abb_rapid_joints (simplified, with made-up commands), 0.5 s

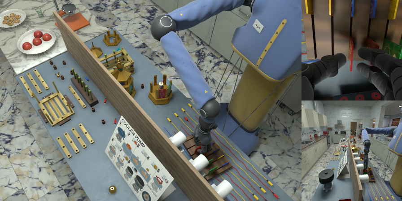R joints 92 2 -110 95 -67 0 98, 657 202 921, 0 6 -100, 8 99 6, 18, tips 0 -21 177, 15 20 178, -15 19 179. Torso joints 814. Base. Camera 1185 537 2202, -30 -47 -83, -85 53 0
MoveAbsJ [92.0,2.0,-109.9,95.1,-66.9,-0.1,97.6], v10, fine, tool0;
g_MoveTo 17.8;
Set_thumb [0.0,-20.8,176.6];
Set_index [15.2,19.6,178.0];
Set_middle [-15.2,19.4,178.5];
Set_torso [813.7];
Set_base [0.0,0.0,0.0];

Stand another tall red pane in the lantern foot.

MoveAbsJ [91.1,1.8,-110.3,94.6,-66.5,-0.8,97.3], v30, fine, tool0;
g_MoveTo 15.9;
Set_thumb [0.0,-18.9,176.6];
Set_index [15.2,17.6,178.0];
Set_middle [-15.2,16.9,178.5];
